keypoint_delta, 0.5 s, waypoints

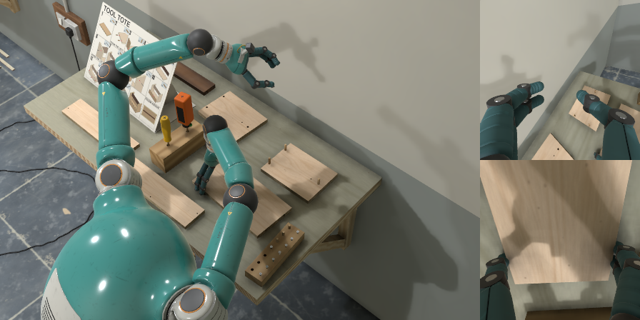R -117 1594 1313, -1 100 2, -73 0 -69, 126, tips 0 -83 141, 12 81 142, -12 81 142. L 54 1232 1397, 83 55 5, -16 34 -93, 50, tips 0 34 146, 12 -33 146, -12 -33 146. Base. Camera 1605, -2 76 65, 100 3 0

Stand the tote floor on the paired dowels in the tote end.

R540425459449486553449485554t500524509i500482506m500482506 L514474437475531513449553530t500500500i500499500m500499500 B500500500
